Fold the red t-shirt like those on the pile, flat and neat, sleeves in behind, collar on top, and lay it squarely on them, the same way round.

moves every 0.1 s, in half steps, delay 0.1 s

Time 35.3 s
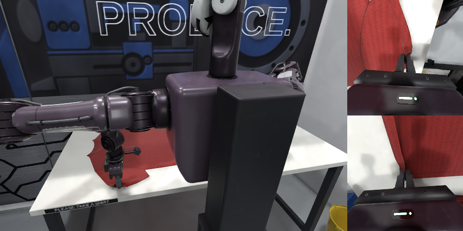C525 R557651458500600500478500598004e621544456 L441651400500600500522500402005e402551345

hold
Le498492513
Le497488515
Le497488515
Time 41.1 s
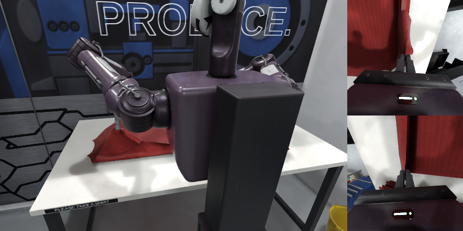C525 R554639476508592461481540590004e600537463 L428615456508592462520461410005e423521413

hold
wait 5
R503498496 L503498496
R506498494 L504498495 B502501500
R508498493 L507498492 B503503499
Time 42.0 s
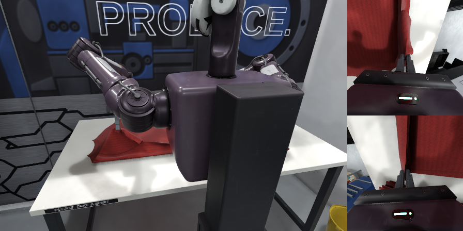C525 R554639476509592461481540590004e600537463 L428615456508592462520461410005e423521413

R508500493 L509498491 B504504499
R509500491500498500500 L509500488 B505504499
R511498487 L512500484499498498500 B507505498
R515498485 L516498482 B507506498
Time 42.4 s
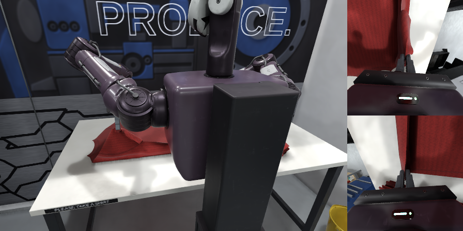C525 R554639476509592462480539590004e600537464 L428615456508592462520461410005e421520413

R517500486 L517498482 B508507498
R516500484 L516498480 B509508498
R518498483500498500500 L518498479500498500500 B510508497
R520498482 L520500478 B511509497
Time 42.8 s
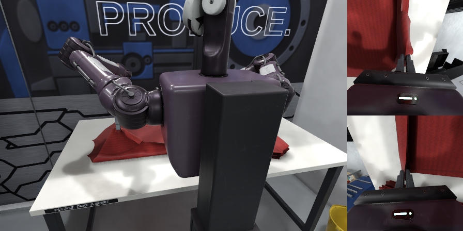C525 R554640476508592462481539590004e601537465 L429615456509592461520460410005e415520414

R522498481 L522498477 B511509497
R522498481 L523498476 B511510497
R521498480499498498500 L524498473500498500500 B512510497
R522500477 L523498472 B513510497
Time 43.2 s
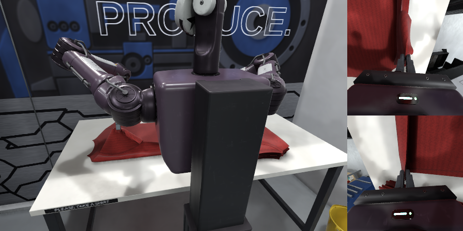C525 R554639476508592462481539590004e602537466 L429615456509592461520460410005e408521416

R521500480 L522500474 B513510497
R524500480 L523500476 B512511497
R524498478498498501500 L524498473500498500500 B512511497
R523498479 L523498472 B512510497
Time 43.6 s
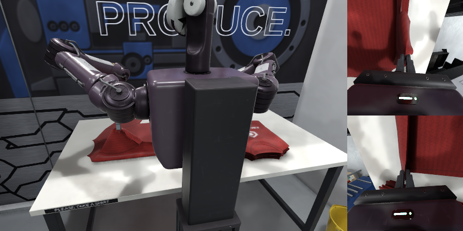C525 R554640476509592461481540590004e602536468 L429615456509592461520460410005e400521418

R521498480500498500500 L522498474e500496496 B512510497
R522500481 L522498477 B512510497
R520500482 L522498477498498501500 B511510497
R518498483 L520500478 B510509498
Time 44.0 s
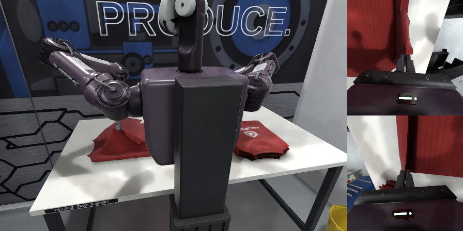C525 R555639476509592461480540590004e602536469 L429615456509592461520460410005e393521421

R518498483500498500500 L517500477 B510508498
R517498482 L516498480 B509507498
R515500485 L516498484 B508507498
R514500488 L516498484 B507506498
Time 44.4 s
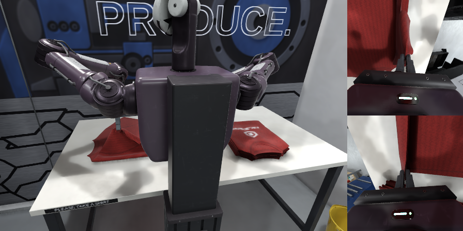C525 R554639476508592461480540590004e603537469 L429615456509592461520460411005e388522424

R512498489 L512498484500498500500 B507505498
R510498490 L509498486 B506504498
R507500492 L508498489 B504504499
R506500494 L507500492 B502503499
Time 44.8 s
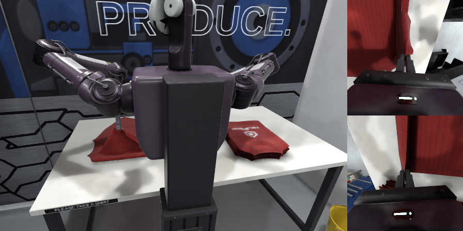C525 R555639476508592461481540590004e603537469 L429615456509592461520460411005e385522426

R503498494 B502501500
hold
L502498499
hold
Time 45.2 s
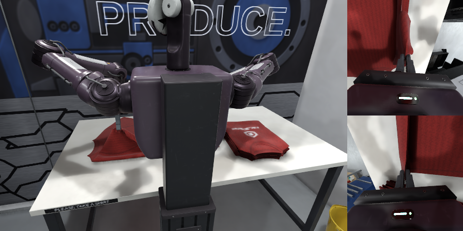C525 R554639476508592461481540590004e603537470 L429615456509592461520460411005e383523427

hold
hold
hold
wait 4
R496496500 L494498506
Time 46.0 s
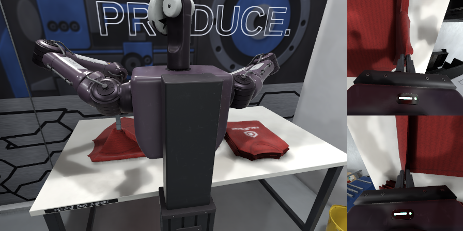C525 R555639476508592461481540590004e603537470 L429615456509592461520460411005e384523427

R490494503497498499500 L489498513499500498500e516484512
R491496505 L490502519497500499500e522478520
R497498506497500499500 L492504527e524488528
R499500507495500498500 L493506529497500499500e522498532
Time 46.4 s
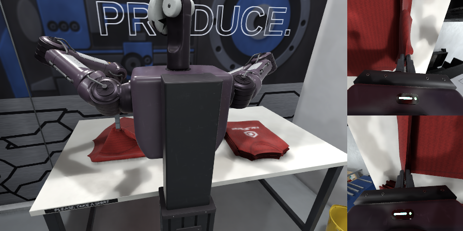C525 R553639477509591460480541589004e601536471 L427615460509591460520459411005e386520428

R498500508495500498500 L494508531497500499500
R498500508495500498500 L494510531497500499500
R498500508495500498500 L492512532497500499500
R499502510495500498500 L492514532497500499500
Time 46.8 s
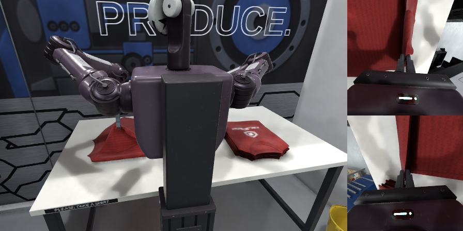C525 R553639480510589456481545587004e597537473 L426617467510590457520456412005e390520435

R498502508495500498500 L493516533496500500500
R498504508493500499500 L493518533496500500500
R499504510493500499500 L495520532497500499500
R498504508495500498500 L494522531497500499500
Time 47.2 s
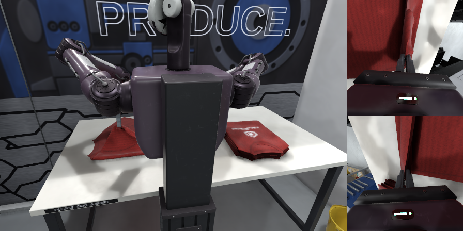C525 R552640482511587452481550585004e593537476 L424621475510588454519453414005e396522443

R498504505495500498500 L492522527497500499500
R498504505493500499500 L493524524497500499500
R499504507493500499500 L495526525495500498500
R498504505495500498500 L494526523
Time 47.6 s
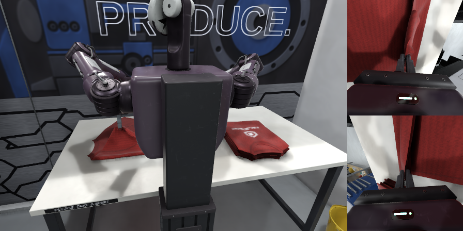C525 R551641484511584447482554582004e589539479 L423627482511587452519450415005e401526450

R500506504495500498500e465496515 L495526521497500499500
R499504503495500498500 L495526516497500499500
R497504504495500498500 L495528512496500500500
R498506501493500499500 L499528510496500500500
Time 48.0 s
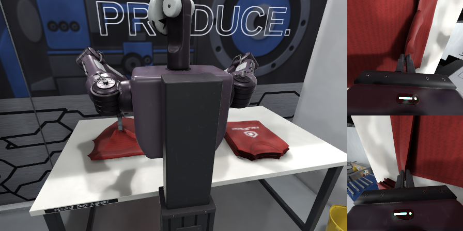C525 R551642486512582444482557580004e584538481 L421633487512585449518447417005e408532456

R500506500493500499500 L499526510497500499500
R501504502495500498500 L498524505497500499500
R500502500496500497500 L497524504497500499500
R501502497495500498500 L498522501
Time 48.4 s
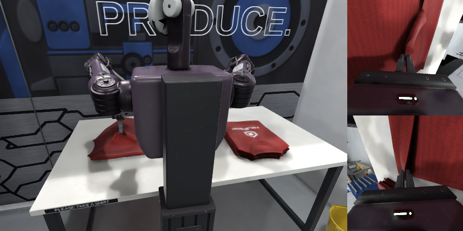C525 R551644487513579440483561577004e580540483 L421639489512583446518445419005e413538461

R501504497 L502520499497500499500
R501504497497500499500 L501518497
R499502498497500499500 L501516497
R499500498497500499500 L500508496500500500500
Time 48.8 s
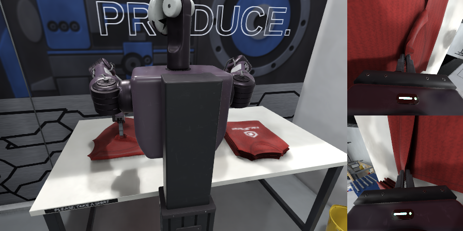C525 R551645487514577438484564575004e577542484 L421644490513582445518443420005e416544463

hold
hold
hold
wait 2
L497498495
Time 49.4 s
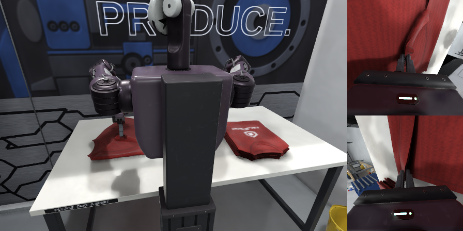C525 R551645487514577437484564575004e576542484 L421645490513582444518443420005e417545463

hold
hold
hold
R501500497500500500521 L503498496498500501520
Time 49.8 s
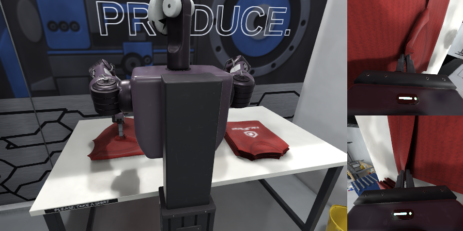C525 R551645487514577437484564575004e576542484 L420645490513582444518443420005e416545463

hold
L503500496500500500500
hold
L499500494
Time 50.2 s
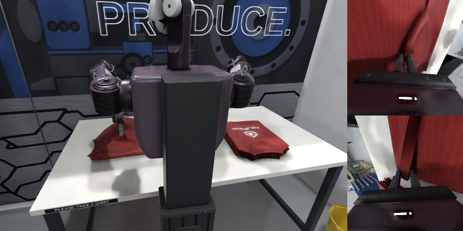C525 R551645487514577437484564575025e576542484 L421644490512582444518443420017e417545464

hold
hold
R501498497
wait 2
R499498503503500501500 L500498500503500501500
R496496514505500502500 L498496505504500500500
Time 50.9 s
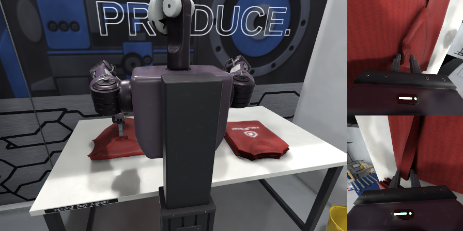C525 R551645487514577437484564575025e576542484 L421645490512582444518443420025e417546464

R494494523505500502503 L497494511507500501503
R493494529508498502500 L495494516508500502500
R492494532510498501505 L495492521511500503504
R493492533513500502500 L495492521511500503500
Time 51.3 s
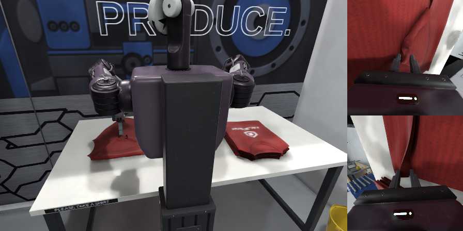C525 R550644493513580442482560578026e575541484 L420644493511585448518447417025e416544463

R491490534514500504500 L494490522513500502506
R492488536514500504500 L495490521513500502500
R492488536515500503504 L496488522513500502500
R490486537515500503500 L494486523514500504500
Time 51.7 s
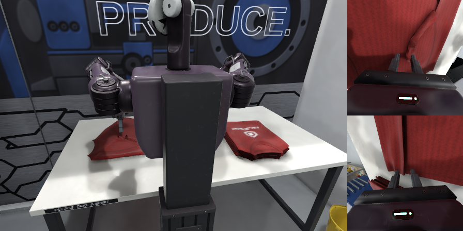C525 R548642501511586450481551584034e575539484 L419642499510590457519456413031e414542462

R490484537515500503500 L494484523514500504504
R492484536518500504500 L494484522515500503500
R493482533518500504503 L494482522514500501500
R492480532518500504500e500482496 L495482521513500502500
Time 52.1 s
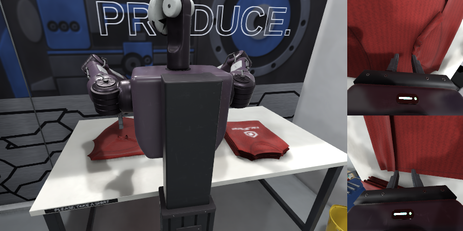C525 R546639510509592461480540589037e576536483 L417639505507594467520466408035e410539460

R494482531518500504500 L497482520513500502503
R493482529516500505500 L497480520514500504500
R494480526515500503500 L495480516511500503500
R495480521515500503500 L497482515510500501500
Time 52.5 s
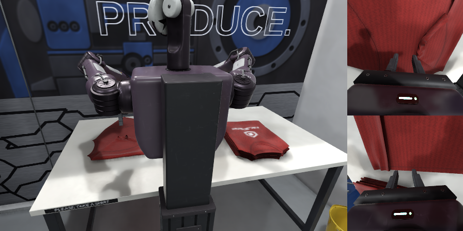C525 R544635517506596473478528594037e579532481 L416635510505597475521475405038e408536457

R496482518514500504503 L498484513510500501500
R497486515511500503500 L499486510508500502500
R499490510507500501500 L497490506505500502503
R497494504504500500500
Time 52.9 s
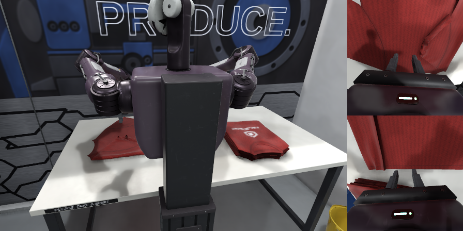C525 R543632521504598482478519596038e582530480 L415632513504598482521481404038e406534456

L501498497
hold
hold
hold
hold
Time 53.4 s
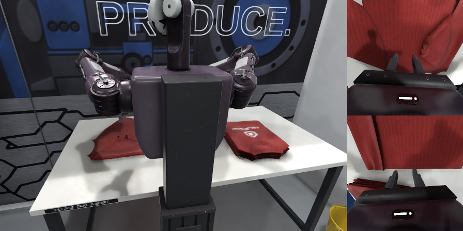C525 R543631522504598483478517596040e582529479 L415632514504598482521482404038e406533456

hold
hold
hold
L501500490503494501500
L504500482504490503500
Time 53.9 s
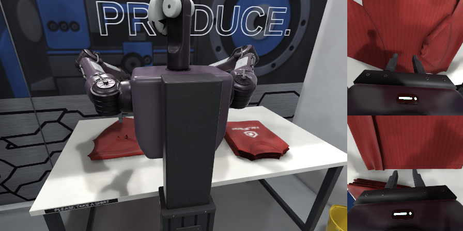C525 R543631522504598483478517596040e582529479 L415632513504598482522482404041e406533456

R501498497 L503498476504488503503
L505498475504486503504
L506498474505484504500
L507500471505482504506
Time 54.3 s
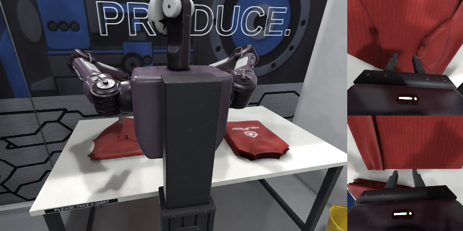C525 R543631522504598483478517596040e582529479 L416632509503599486532485406041e400533451

L508500468504482503500
L510500467504482503500
L510500467505480504500
L509502466504478503503
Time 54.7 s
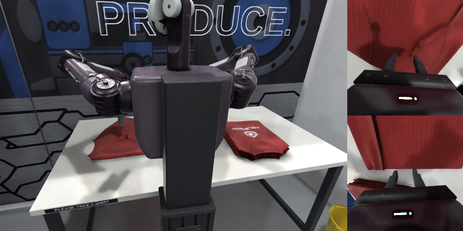C525 R543631522504598483478517596040e582529479 L418632502502599489545490411047e393533446

L511500465505478502500
L510500463505478502500
L510502463504478503500
L511502465504478503500e486500483
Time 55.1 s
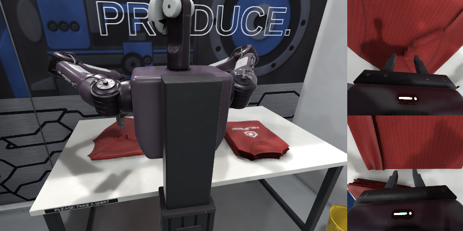C525 R543631522504598483478517596040e582529479 L420632495502600494560494420050e387534439

L511502462504478503500
L511504462504476503500
L513506461503476501500
L513508461503476501500
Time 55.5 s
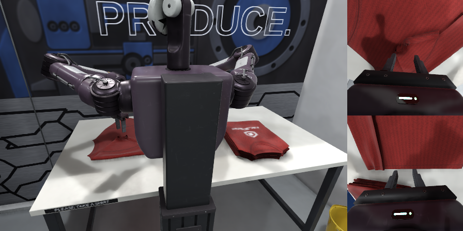C525 R543631522504598483478517596040e582529479 L422633487501600497573497432050e383535434

L513510461503476501500
L513512461503476501500
L513514466503478501500
L512516471503482501500
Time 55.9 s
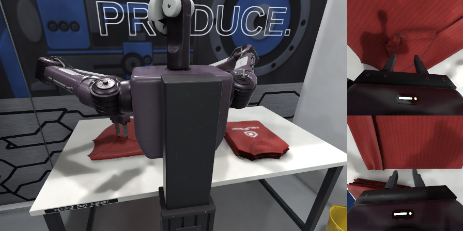C525 R543631522504598483478517596040e582529479 L425636479500600499585499447050e380537429

L510516476503484501500
L509518479500486500500
L507522483500490500500e505506509
L507526487500492500500
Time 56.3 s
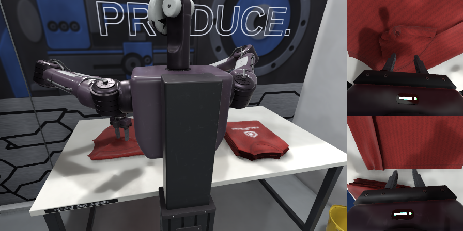C525 R543631522504598483478517596040e582529479 L427640474500600500590500457050e379540428

L505528493500494500500
L504530495500496500500
L502520504e504522512
L502506512e503518510
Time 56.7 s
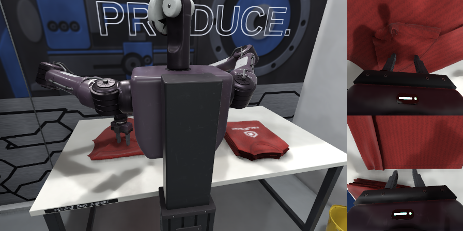C525 R543631522504598483478517596040e582529479 L428647473500600500592500460050e379542430

L503498519
L502496521
L502498524
L503500526
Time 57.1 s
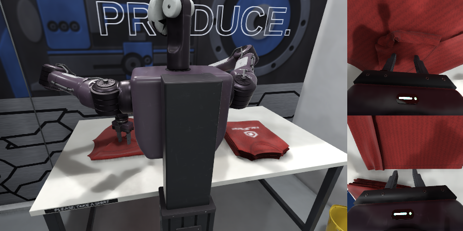C525 R543631522504598483478517596040e582530479 L428647478500600500592500460050e380544432

L504498528
L504498528
L502498529
L501500531
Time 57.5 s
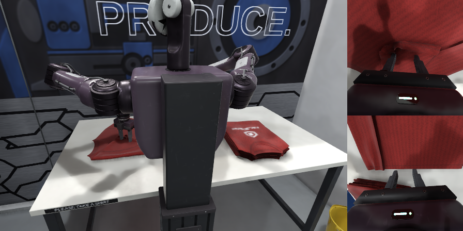C525 R543631522504598483478517596040e582530479 L429647484500600500592500460050e383544436

L502500533
L503498535
L504498537
L504498537
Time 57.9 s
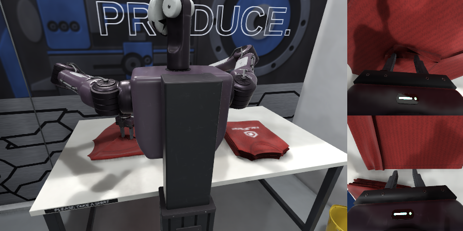C525 R543631522504598483478517596040e582530479 L429647492500600500592500460050e386545441

L505500538e524498528
L504500541e528500530
L503500544e527502529
L503500539e529500528
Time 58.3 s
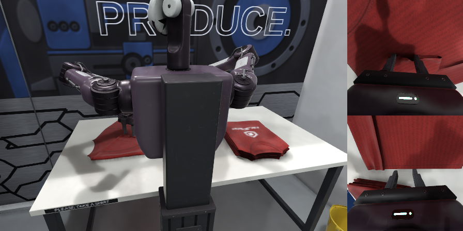C525 R543631522504598483478517596040e582529479 L430647502500600500592500460050e391545446

L500498534e527500524
L498496530e522504520
L496498527
L496498522
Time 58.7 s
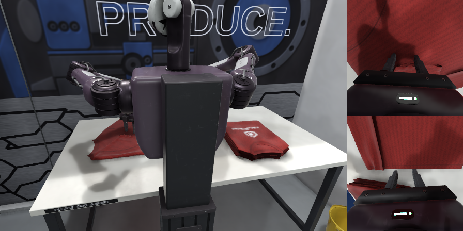C525 R543631522504598483478517596040e582530479 L430647510500600500592500460050e396545451

L494494519502502499500
L494492519502506499500
L496492518500508500500
L496490518500508500500
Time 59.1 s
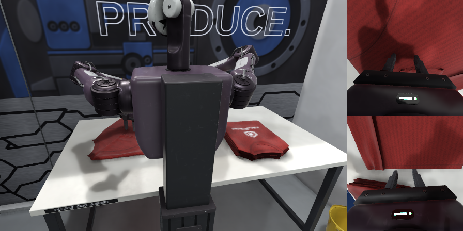C525 R543631522504598483478517596040e582530479 L429647515500600500591500458050e399545453

L495488516501508502500
L496488514501508502497
L495488512500508500500
L495486512500510500500
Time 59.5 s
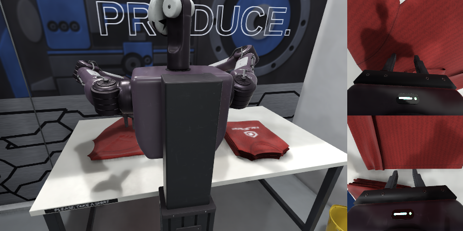C525 R543631522504598483478517596040e582530479 L428644518500600500588500452050e401544455

L497486511500512500500
L498486508500512500500
L497486506500512500500
L496484505500510500500
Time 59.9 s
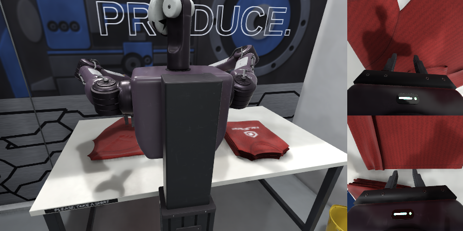C525 R543631522504598483478517596040e582530479 L427642521500600500583500445047e403543456

L496484502500510500500
L496486502500512500500
L498488501500510500500
L497488499500510500500
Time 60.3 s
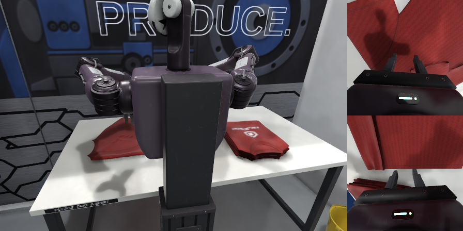C525 R543631522504598483478517596040e582529479 L426639522500600500578500438047e404541456

L498488496501510502500
L498488496501508502500
hold
hold
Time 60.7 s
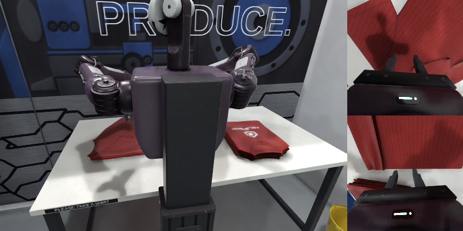C525 R543631522504598483478517596040e582530479 L426637522499600500574501433047e404539456

hold
hold
B501500499
B507501489
B517502473
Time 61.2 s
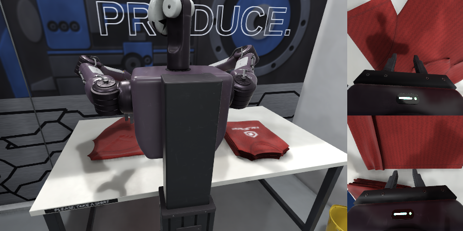C525 R544631522504598483478517596040e582530479 L426636523499600500574501433047e404539456

B525503459
B529503454
B526503459
B517502473
